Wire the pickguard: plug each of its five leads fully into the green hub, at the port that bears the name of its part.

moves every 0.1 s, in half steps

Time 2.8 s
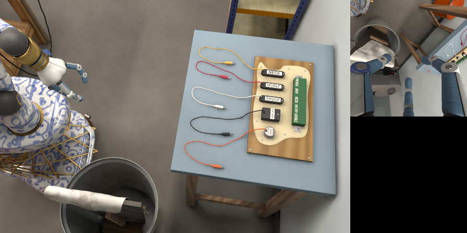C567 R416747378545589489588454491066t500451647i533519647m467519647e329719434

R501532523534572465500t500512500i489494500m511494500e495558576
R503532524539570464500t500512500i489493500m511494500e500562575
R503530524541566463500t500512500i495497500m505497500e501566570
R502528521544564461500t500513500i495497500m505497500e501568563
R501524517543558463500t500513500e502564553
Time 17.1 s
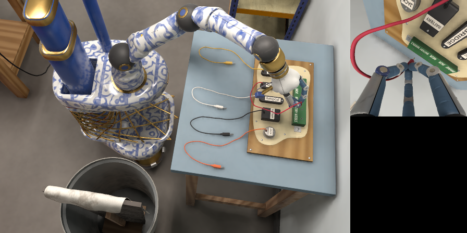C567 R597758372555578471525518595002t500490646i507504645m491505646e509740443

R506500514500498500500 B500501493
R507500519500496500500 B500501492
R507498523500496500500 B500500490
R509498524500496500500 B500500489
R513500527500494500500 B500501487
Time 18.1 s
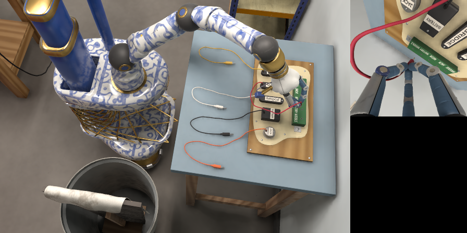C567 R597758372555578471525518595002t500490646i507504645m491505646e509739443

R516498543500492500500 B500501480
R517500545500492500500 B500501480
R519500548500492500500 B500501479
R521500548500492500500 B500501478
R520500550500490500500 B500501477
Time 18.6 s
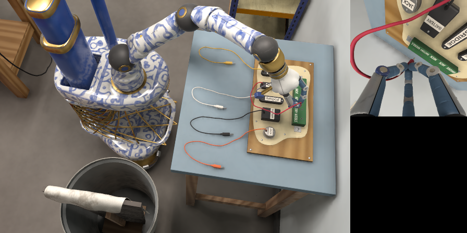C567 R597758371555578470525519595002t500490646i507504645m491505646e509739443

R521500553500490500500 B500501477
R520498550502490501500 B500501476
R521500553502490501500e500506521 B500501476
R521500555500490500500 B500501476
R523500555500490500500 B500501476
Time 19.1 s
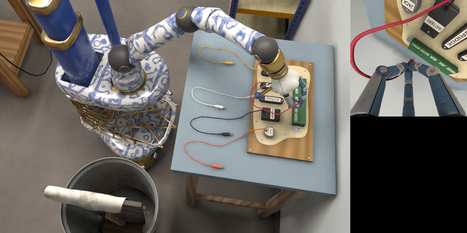C567 R597759371555578470525518595002t500490646i507504645m491505646e509740443

R521498555500490500500 B500502475
R521498553500490500500 B500502475
R521498555500490500500 B500501475
R521500553500490500500 B500501476
R521500553500490500500 B500501476
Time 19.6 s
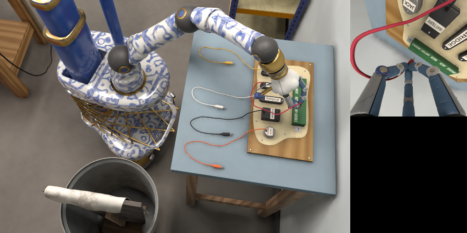C567 R597758371555578470525519595002t500490646i507504645m491505646e508740442

R521500553500490500500 B500501477
R519500548503492499500 B500501477
R521498548503492499500 B500501478
R521498548500490500500 B500501478
R517500547500492500500 B500501479
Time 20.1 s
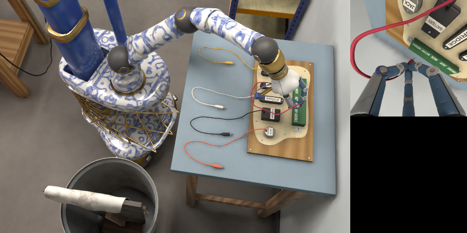C567 R597758370555578470525518595002t500490646i507504645m491505646e508739441

R515500545500492500500 B500501480
R517500541500492500500 B500501481
R517500539500492500500 B500501482
R516500536500494500500e503508516 B500501483
R515500534500494500500 B500501485
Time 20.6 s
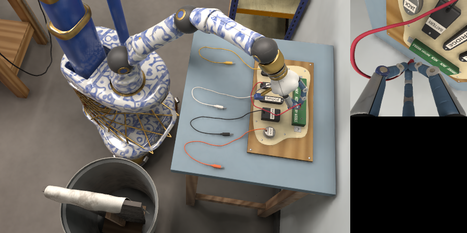C567 R596758370555578470526518595002t500490646i507504645m491505646e508740441

R513500531500494500500 B500501486
R510498528500494500500 B500500487
R511498526 B500500488
R508500521500496500500 B500501489
R509500519500496500500 B500501491
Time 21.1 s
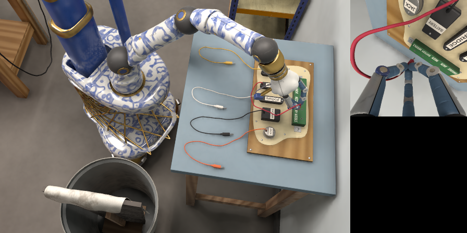C567 R596758370555578470526519595002t500490646i507504645m491505646e508740441

R507498517 B500500493
R505500512500498500500 B500500494
R504500508 B500500495
R503500505500498500500
hold
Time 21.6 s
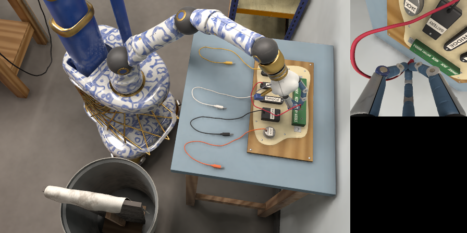C567 R596759369555578470526519595002t500490646i507504645m491505646e508740441

hold
hold
R509504499497496501500
R518512495495492503500
R525520493492488506500
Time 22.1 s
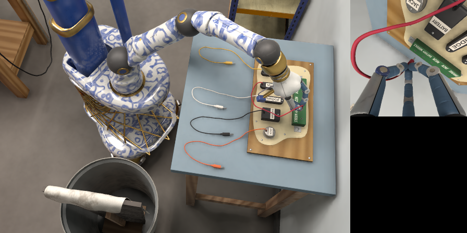C567 R599760369555578470522521595002t500490646i507504645m491505646e508741439

R529526494492486506500
R525528493492486506500
R516524495492486506500
R509516499492488506500
R504508499492490504500
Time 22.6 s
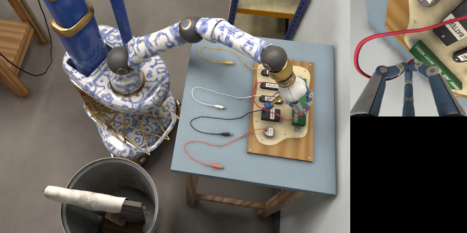C567 R604766368554579471508530595002t500490646i507504645m491505646e511745435

hold
hold
R499500502
hold
hold
hold
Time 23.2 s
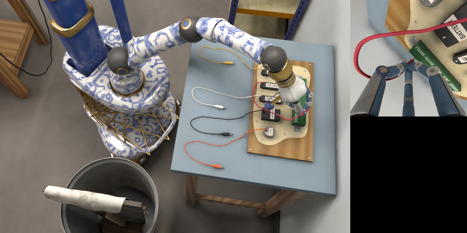C567 R604767368554579470507531595002t500490646i507504645m491505646e511745436

R501502498497500501500
R501504498496500505500
R503506499496500505500
R503508497494500505500
R501508498
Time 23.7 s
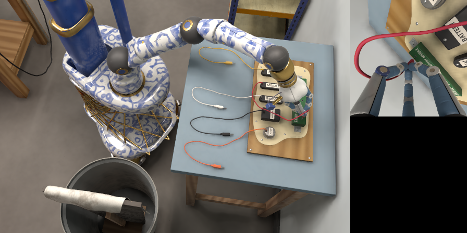C567 R604768368551579468506535594002t500490646i507504645m491505646e512747435

R500508500
R500506500
R500506500
R500506500
hold
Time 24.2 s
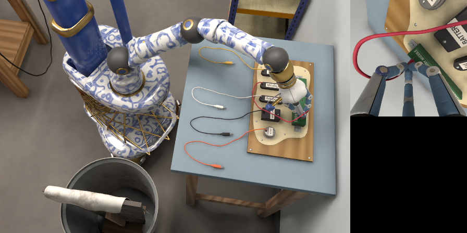C567 R604770368551579468506535594002t500490646i507504645m491505646e513747436

R500502500
hold
R500502500
hold
hold
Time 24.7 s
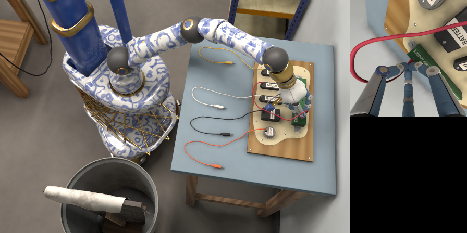C567 R604771368551579467506535594002t500490646i507504645m491505646e513747437

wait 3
R500502500t500503499i498499499m503498498
R500506500i497498499m504498498
R500508500t500504499m505498498
R500510500t500504498i497498498m505497497
R500514500i496498498m506497497
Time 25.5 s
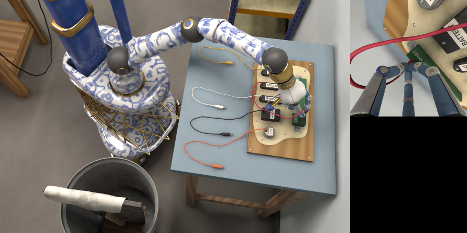C567 R604772368552579467506535594001t500491646i506503645m491505646e513748438

R500516500499500502500t500505498
R500520500
R502522501
R504524501
R504524501
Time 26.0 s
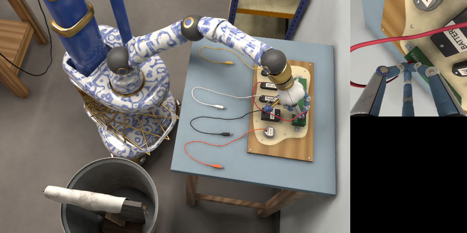C567 R604774368552579467506536593001t500491646i505503644m490503646e513748439

R504524501t500505498
R504524501
R504526499
hold
hold
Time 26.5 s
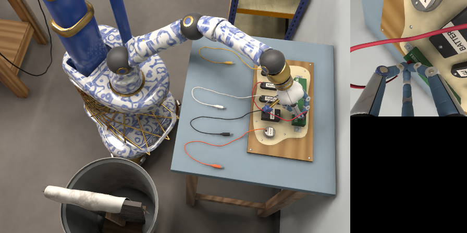C567 R604775368552578466506536593002t500490646i504503644m487501646e513748440

hold
hold
hold
R504512499
R502506501t500504498i498499499m508499498
R500504500t500501499i499500499m503500499
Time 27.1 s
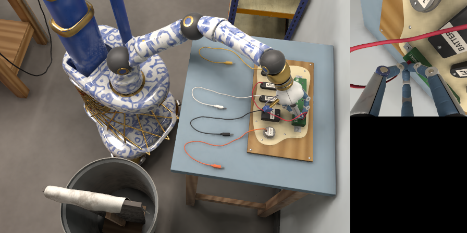C567 R604775368552579467506535593003t500490646i504503644m487501646e513748440

R500502500t500499500i501500500m499500500
Rt500498500i501501500m499501500
R500498500t500498500i502501500m498502500
R500496500t500497500i503501500m498502500
R496490501t500493500i507504501m495505500
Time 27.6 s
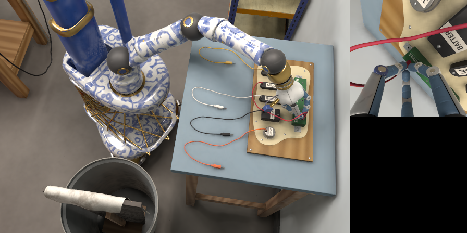C567 R603774368551580467505535594008t500487646i507504644m484502646e513748440

R486480504t500491500i510505501m495506500
R474468509t500494500i509505502m498506501
R462460509m500505501
R451454508501502498500i504502501
R440454504506508494500
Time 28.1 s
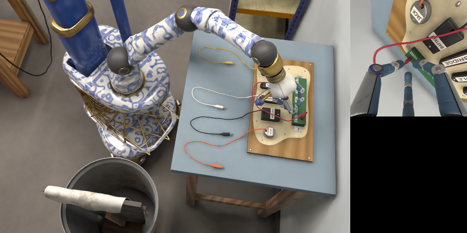C567 R594764370552579467507534594024t500479646i517510646m482510647e508741445

R434460503516516490500e469468526
R428466494529532482500e470470522
R427472492542548473500
R423478491551556470500
R423484486556560469500
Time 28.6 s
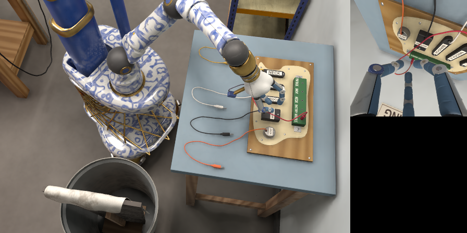C567 R574757368558577474547495588025t500479646i518510646m482510647e498732451

R421492484558560470500
R422498482560560470500e472476504
R424504482561560471500e477480499
R424510481563558474500e477480493
R424518481564556476500e479480487
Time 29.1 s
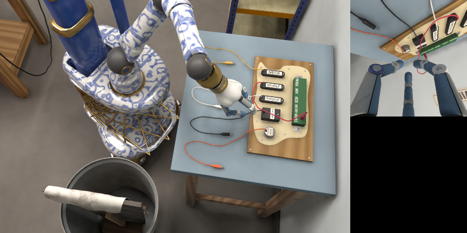C567 R554757364566573483574441533025t500479646i518510646m482510647e490725452

R427526479566556477500e481482481
R431536480567556479500e484484476
R437544480569554482500e488486471
R447552483571554482500e494488467
R457558484570552484500e496490465
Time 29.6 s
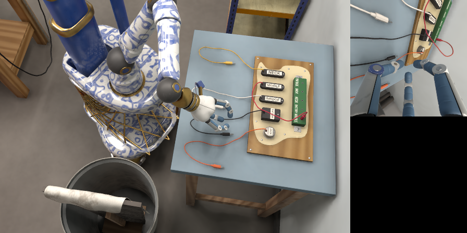C567 R537769359573568493557433452025t500479646i518510646m482510647e486721445

R470558489567550487500e499494464
R481552494562544490500e502498467
R490542497549532492500e504500474
R494532498531522495500
R498518499515510498500
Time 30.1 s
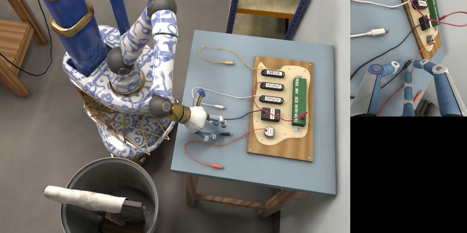C567 R533780358577564499532461414025t500479646i518510646m482510647e486720437

R500508500
hold
hold
R500500500
R500500500500502500500
hold
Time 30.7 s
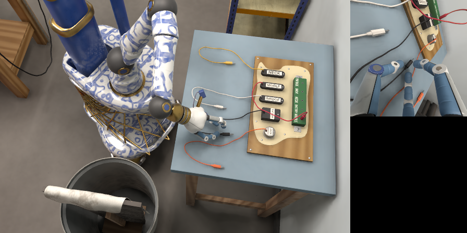C567 R533781358577564499531462413025t500479646i518510646m482510647e487720437

hold
R504502495
R509506492500502500500
R510510488500504500500
R511510491500504500500
